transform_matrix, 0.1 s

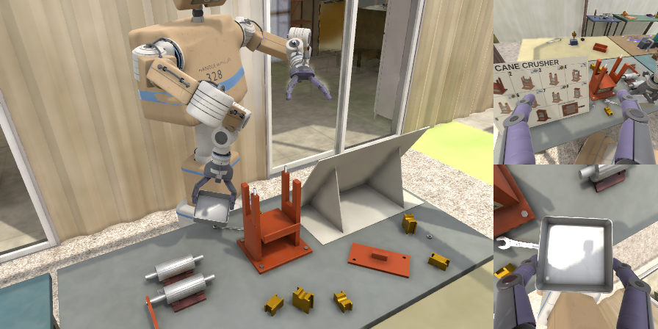R 193 -282 112, -16 -21 -96, -87 -43 24, 105, tips 0 -62 147, 0 60 147. L 389 78 379, 50 -71 -50, -78 -62 11, 126, tips 0 75 146, 0 -74 147. Base. Camera 762 -1078 788, -42 77 -49, 89 46 -5
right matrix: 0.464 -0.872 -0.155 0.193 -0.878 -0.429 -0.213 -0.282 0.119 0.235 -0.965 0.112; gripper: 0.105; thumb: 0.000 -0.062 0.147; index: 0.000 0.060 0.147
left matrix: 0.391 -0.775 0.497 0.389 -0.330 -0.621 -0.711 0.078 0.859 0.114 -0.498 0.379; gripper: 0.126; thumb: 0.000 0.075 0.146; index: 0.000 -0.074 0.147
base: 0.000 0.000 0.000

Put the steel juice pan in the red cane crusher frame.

right matrix: 0.627 -0.778 -0.041 0.230 -0.767 -0.608 -0.206 -0.241 0.135 0.161 -0.978 0.123; gripper: 0.091; thumb: 0.000 -0.037 0.148; index: 0.000 0.022 0.145
left matrix: 0.389 -0.776 0.497 0.389 -0.330 -0.621 -0.711 0.078 0.860 0.113 -0.498 0.379
